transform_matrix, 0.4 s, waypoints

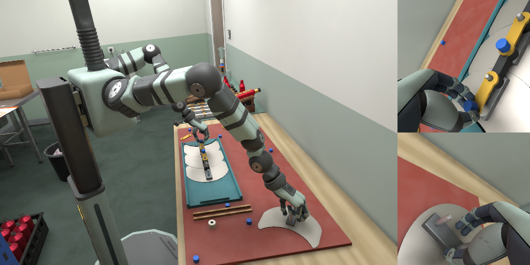R 351 -655 838, 0 0 -100, 38 -93 0, 30, tips 13 18 105, 20 61 106, 5 60 105, -8 34 56. L 413 -99 872, -2 7 -100, -70 71 6, 12, tips 11 -27 104, 20 -51 105, 5 -51 105, -8 -36 47. Base. Camera -192 -1013 1434, 49 76 -43, 80 -58 -10
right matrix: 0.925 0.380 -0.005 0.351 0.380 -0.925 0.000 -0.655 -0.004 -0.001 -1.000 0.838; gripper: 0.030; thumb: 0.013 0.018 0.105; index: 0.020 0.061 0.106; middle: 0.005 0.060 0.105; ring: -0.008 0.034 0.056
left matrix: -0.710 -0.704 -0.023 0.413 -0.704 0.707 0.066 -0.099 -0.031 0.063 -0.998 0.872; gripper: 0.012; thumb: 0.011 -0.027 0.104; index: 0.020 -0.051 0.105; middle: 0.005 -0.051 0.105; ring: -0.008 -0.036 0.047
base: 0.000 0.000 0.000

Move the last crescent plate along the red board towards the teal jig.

right matrix: 0.925 0.380 0.000 0.351 0.380 -0.925 0.005 -0.653 0.002 -0.004 -1.000 0.824; gripper: 0.006; thumb: 0.014 0.036 0.100; index: 0.019 0.049 0.103; middle: 0.005 0.050 0.103; ring: -0.008 0.034 0.054
left matrix: -0.709 -0.704 -0.024 0.412 -0.704 0.707 0.067 -0.099 -0.030 0.064 -0.997 0.873; gripper: 0.027; thumb: 0.013 -0.019 0.104; index: 0.020 -0.059 0.105; middle: 0.005 -0.062 0.105; ring: -0.008 -0.035 0.050
